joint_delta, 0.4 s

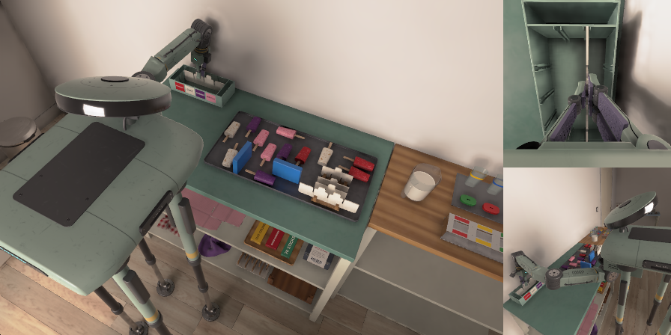R joints -52 102 87 63 -90 -100 80, 827 256 71, 1 16 -99, 100 0 1, 2. Torso joints 618. Base. Camera -288 -557 1124, 55 26 -79, 45 -89 2

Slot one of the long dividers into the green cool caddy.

R498493501505505505496498 B500500500
